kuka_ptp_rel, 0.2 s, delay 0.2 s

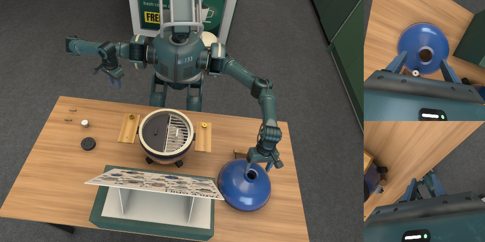R joints 129 77 -89 132 -57 111 -87, 269 -294 1001, 2 0 -100, -53 -85 -1, 38. L joints 105 40 -93 48 -90 88 -163, 639 403 965, 27 4 -96, 17 -98 1, 84. Torso joints 258. Base. Camera 1043 63 1879, -56 0 -83, -9 99 5

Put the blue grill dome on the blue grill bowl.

R: PTP_REL {A1 -0.12, A2 0.99, A3 0.74, A4 0.49, A5 0.27, A6 0.40, A7 -3.96}
